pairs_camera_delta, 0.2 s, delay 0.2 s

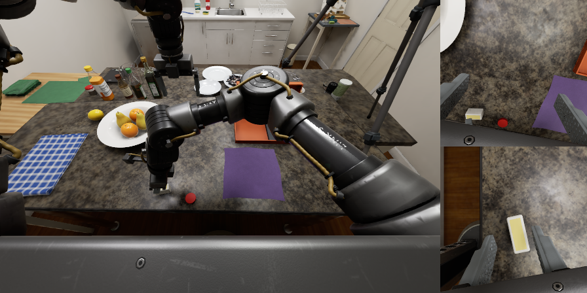R -229 135 533, -37 60 71, -19 -79 58, 46. L -142 -199 538, 0 59 81, 100 0 0, 110. Base. Head 0 54. Camera 601, 0 -59 -81

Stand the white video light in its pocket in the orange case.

R: position x=+3 y=-1 z=+0 rotation rx=-0.1 ry=-0.1 rz=+0.1 | L: position x=+4 y=+0 z=+0 rotation rx=+0.0 ry=-0.4 rz=+0.2 | base forward=+0 left=+0 turn_left=-0.2
